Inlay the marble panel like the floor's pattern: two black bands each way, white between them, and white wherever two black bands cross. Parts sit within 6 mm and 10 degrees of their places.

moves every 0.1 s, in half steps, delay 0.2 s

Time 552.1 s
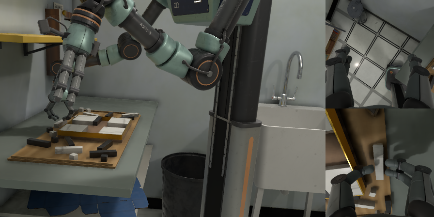C513 R390597572500600500401500514021t500480629i512519631m488518630e465510579 L449533397474592470455516588126t500575645i512426647m488426647e525519445

hold
hold
Rt500504500i500496500m500496500
Ri500495500m500495500
Rt500504500i500495500m500495500
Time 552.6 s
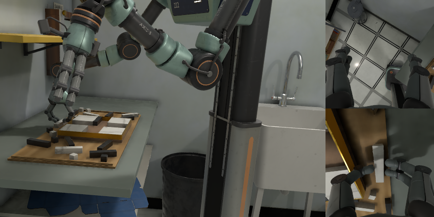C513 R390599572500600500401500514020t500480629i512519631m488518630e464510578 L449533397474592470455516588126t500575645i512426647m488426647e525519445

Rt500503500i500495500m500495500
Rt500501499i500498499m500499499
Rt500505496i500496497m500496497
Rt500509493i500493495m500493495
Rt500510494
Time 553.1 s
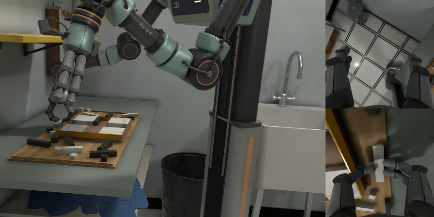C513 R390599572500600500401500514014t500483630i512514632m488514631e464510578 L449533397474592470455516588126t500575645i512426647m488426647e525519445

R502494498t500511494i500491496m500491496
R502484498
R504472500
R514458504
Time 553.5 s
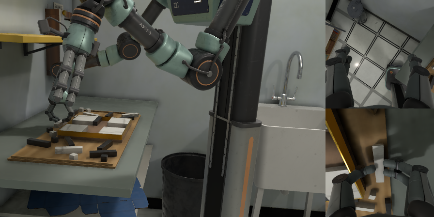C513 R390599572500600500401500514014t500483630i512514631m488514630e464510578 L449533397474592470455516588126t500575645i512426647m488426647e525519445

R528448503
R550448506500498500500
R574458508500496500500
R593476511500494500500
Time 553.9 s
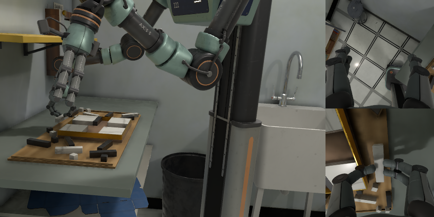C513 R392591572500600500401500514014t500483630i512514631m488514631e469511584 L449533397474592471455516588126t500575645i512426647m488426647e525519445

R606490510500494500500
R608496510498494498500
R606500510498492498500
R595504511500494500500
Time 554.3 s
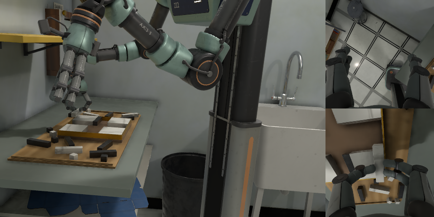C513 R411586575499600501401499510014t500483630i512514631m488514631e485508601 L449533397474592471455516588126t500575645i512426647m488426647e525519445

R581508509500496500500
R556510506
R536510502
R516504500500498500500
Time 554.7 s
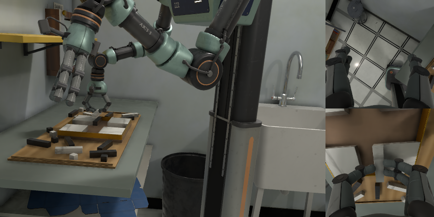C513 R431587577499600500400499506014t500483630i512514631m488514631e497501613 L449533397474592470455516588126t500575645i512426647m488426647e525519445

hold
hold
hold
R502502500
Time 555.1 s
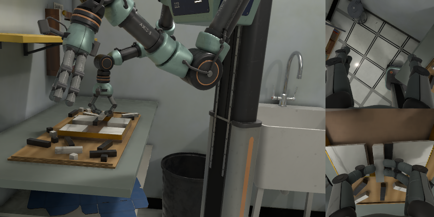C513 R436588578499600500400499504014t500483630i512514631m488514631e500500615 L449533397474592470455516588126t500575645i512426647m488426647e525519445

R502506498
R502512498
R502518500
R500518500500500500500
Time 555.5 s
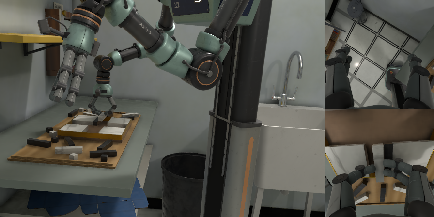C513 R436590577500600500400500504014t500483630i512514631m488514631e500501614 L449533397474592470455516588126t500575645i512426647m488426647e525519445

R500516502
R500510502
R500504502t500508495i500494497m500494497
Rt500503498i500498499m500498499
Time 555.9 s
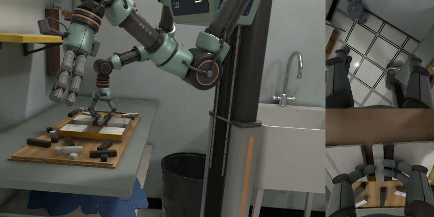C513 R436594578500600500400500504014t500483630i512514631m488514631e501504611 L449533397474592470455516588126t500575645i512426647m488426647e525519445

R502498500t500499500i500501500m500501500
Rt500498500i500502500m500502500
Rt500496500i500504500m500504500
Rt500495500i500506500m500505500
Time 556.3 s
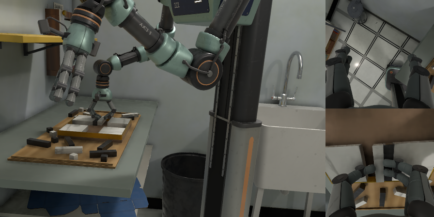C513 R435594578500600500400500504014t500483630i512514631m488514631e501504610 L449533397474592470455516588126t500575645i512426647m488426647e525519445

Rt500497500i500504500
Rt500499500
hold
hold
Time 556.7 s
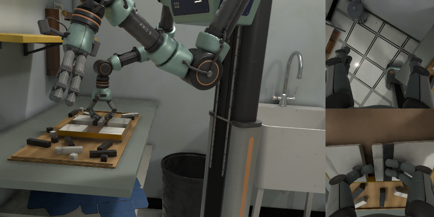C513 R435594578500600500400500504024t500478630i512520631m488519631e501504610 L449533397474592470455516588126t500575645i512426647m488426647e525519445

hold
R504492504
R503484510
R503480528500502500500
R504480551500504500500
R506488575500504500500
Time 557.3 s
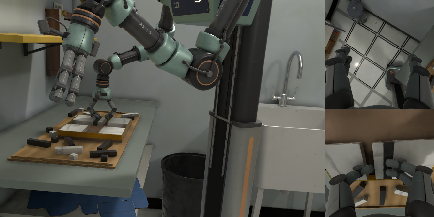C513 R435593579500600500400500504024t500478630i512520631m488520631e501502612 L449533397474592470455516588126t500575645i512426647m488426647e525519445

R506494593500506500500
R507498601500506500500
R507500601500506500500
R506506591500506500500
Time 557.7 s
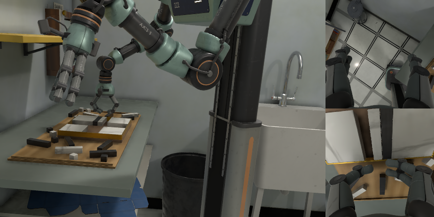C513 R436591595500600500400500508024t500478630i512520631m488520631e496488623 L449533397474592470455516588126t500575645i512426647m488426647e525519445

R504514571
R505518549500502500500
R505516529
R505508513
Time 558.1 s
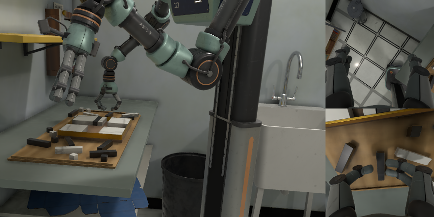C513 R437593614500600500401500512024t500478630i512520631m488520631e492479628 L449533397474592470455516588126t500575645i512426647m488426647e525519445

hold
hold
hold
R502506500
R502514500
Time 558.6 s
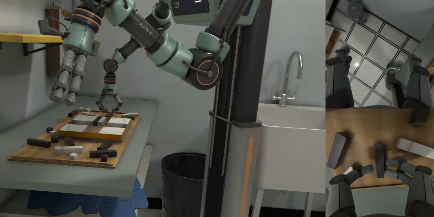C513 R437595618500600500401500512024t500478630i512520631m488520631e493481627 L449533397474592470455516588126t500575645i512426647m488426647e525519445

R502516498
R502512498
R502506498
hold
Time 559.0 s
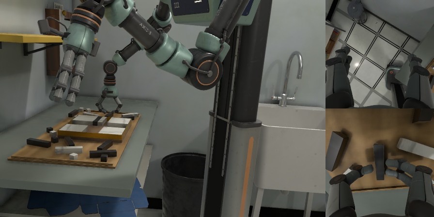C513 R437598618500600500401500512024t500478630i512520631m488520631e494485625 L449533397474592470455516588126t500575645i512426647m488426647e525519445

hold
Rt500506500i500495500m500496500
Rm500495500
Rt500506500i500495500m500495500
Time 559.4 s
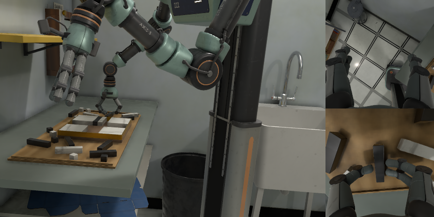C513 R437599618500600500401500512024t500479630i512520631m488520631e495487624 L449533397474592470455516588126t500575645i512426647m488426647e525519445

Ri500494500m500495500
Rt500498500i500499500m500498500
Rt500502497i500497497m500497498
Rt500506495i500494496m500495497
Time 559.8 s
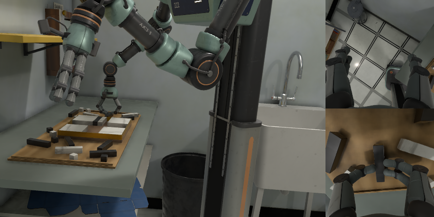C513 R437599618500600500401500512014t500484630i512515632m488515631e495486624 L449533397474592470455516588126t500575645i512426647m488426647e525519445

Rt500510494i500493496m500493496
hold
R502486498t500511494i500492496m500492496
R502472496
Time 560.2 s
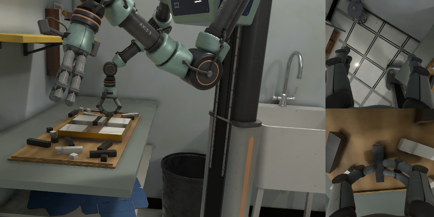C513 R437599618500600500401500512014t500483629i512514630m488514630e495486624 L449533397474592470455516588126t500575645i512426647m488426647e525519445

R496456483
R492448465
R489450434500498500500
R490460410500496500500
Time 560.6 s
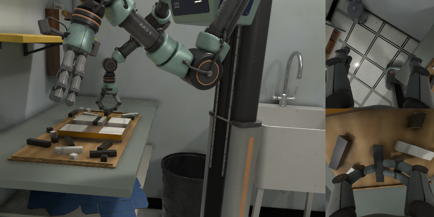C513 R436592616500600500401500512014t500483630i512514630m488514630e493480627 L449533397474592470455516588126t500575645i512426647m488426647e525519445

R496476395500494500500
R508492394500492500500
R523502400500494502500
R532506409500494502500
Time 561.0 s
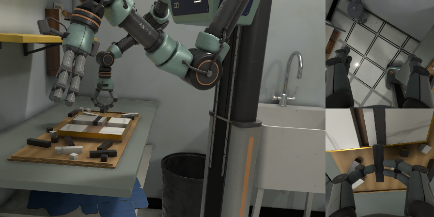C513 R434586596500600500400500509014t500483630i512514630m488514630e491480627 L449533397475592470455516588126t500575645i512426647m488426647e525519445

R530508431
R523508454
R515504477
hold
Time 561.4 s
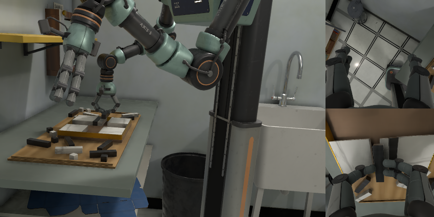C513 R440588579499600500400499505014t500483630i512514630m488514630e501495619 L449533397474592470455516588126t500575645i512426647m488426647e525519445

hold
hold
hold
hold
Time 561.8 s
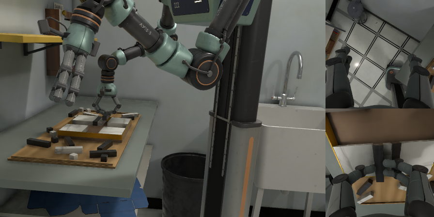C513 R441588577500600500400500505014t500483630i512514630m488514630e503498617 L449533397474592470455516588126t500575645i512426647m488426647e525519445

R502500498
R502502500
R502504500
R502506498
R502512498
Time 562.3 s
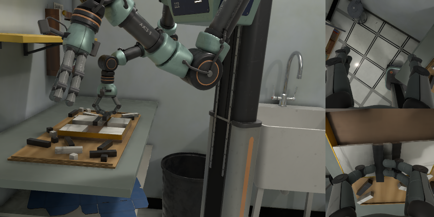C513 R441589577500600500400500505014t500483630i512514630m488514630e503498616 L449533397474592470455516588126t500575645i512426647m488426647e525519445

R504516498
R504516500
R504514502
R502510502
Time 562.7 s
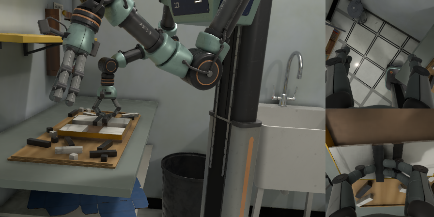C513 R441592577500600500400500505014t500483630i512514630m488514630e504501614 L449533397474592470455516588126t500575645i512426647m488426647e525519445

R502504502t500509495i500494498m500494498
R502500500t500503498i500498499m500498499
Rt500499500i500501500m500501500
Rt500497500i500502499m500502499
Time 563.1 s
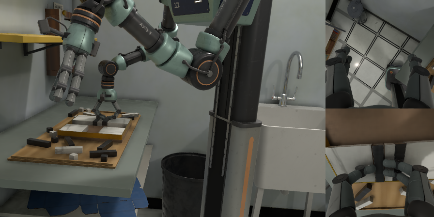C513 R441594578500600500400500505014t500483630i512514631m488514631e505502612 L449533397474592470455516588126t500575645i512426647m488426647e525519445

Rt500496500i500504500m500504500
Rt500496500i500505500m500505500
hold
hold
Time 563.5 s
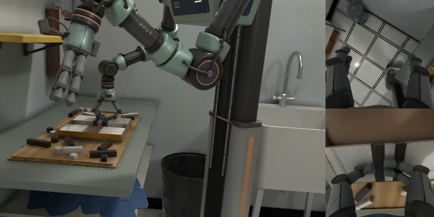C513 R441595578500600500400500505018t500481630i512516630m488516630e505502612 L449533397474592470455516588126t500575645i512426647m488426647e525519445

hold
R502492500
R502486500500504500500
R504482504500514500500
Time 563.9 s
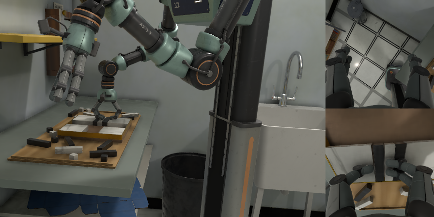C513 R441594578500600500400500505024t500479630i512520630m488520631e505502612 L449533397474592470455516588126t500575645i512426647m488426647e525519445

R503482506500522500500
R505484509500530500500
R505488513500536500500
R504490515500538500500
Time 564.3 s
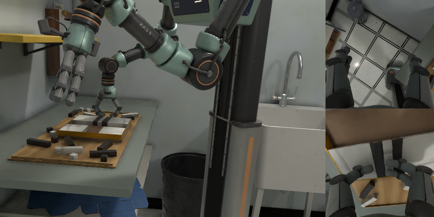C513 R441591579500600500402500518024t500478630i512520630m488520631e503499615 L449533397474592470455516588126t500575645i512426647m488426647e525519445

R506490517500538500500
R508490519500538500500
R508490519500538500500
R506490519500538500500
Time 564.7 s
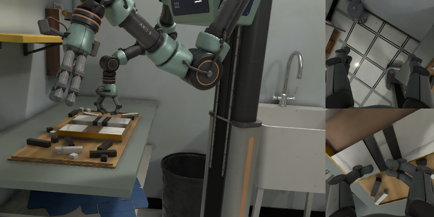C513 R442590582500600500409500541024t500478630i512520630m488520631e502494619 L449533397474592470455516588126t500575645i512426647m488426647e525519445

R504490515500538500500
R505492511500534500500
R505492509500530500500
R505494507500522500500
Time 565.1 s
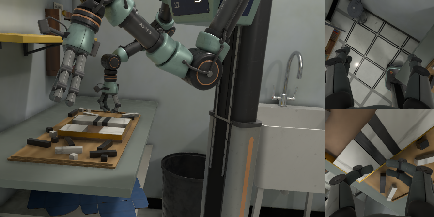C513 R443588586500600500427500568024t500478630i512520630m488520631e500488624 L449533397474592470455516588126t500575645i512426647m488426647e525519445

R504496502500514500500
hold
hold
B499501501
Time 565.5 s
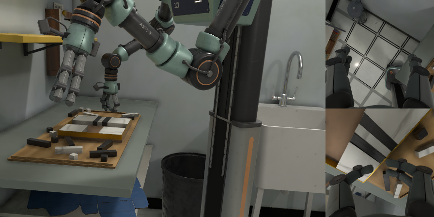C513 R443587588500600500437500578024t500478630i512520630m488520631e498485625 L449533397474592470455516588126t500575645i512426647m488426647e525519445

B495507505
B486519511
R506494497 B477532519
B470540524
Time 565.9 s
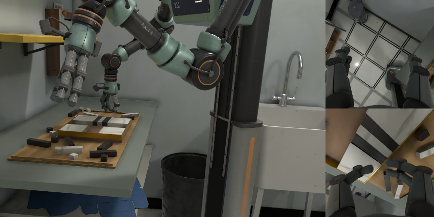C513 R444588586501600500437501577024t500479630i512520630m488520631e499486624 L451533395475592470454516588126t500575645i512426647m488426647e527519445

B468543526
B470540525
B475534521
B484522514
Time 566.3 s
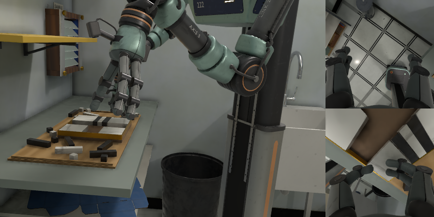C513 R457586570500600500432500573024t500478630i512520630m488520631e509485612 L477533380477592469449516585126t500575645i512426647m488426647e549519434

B494508506
hold
hold
hold
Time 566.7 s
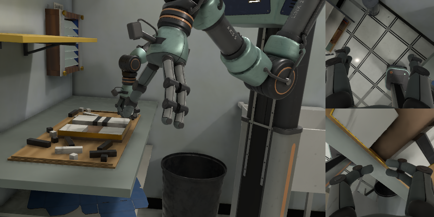C513 R466586559500600500429500570024t500478630i512520630m488520631e516486604 L495532371477592468445515582126t500575645i512426647m488426647e564519428

hold
hold
hold
hold
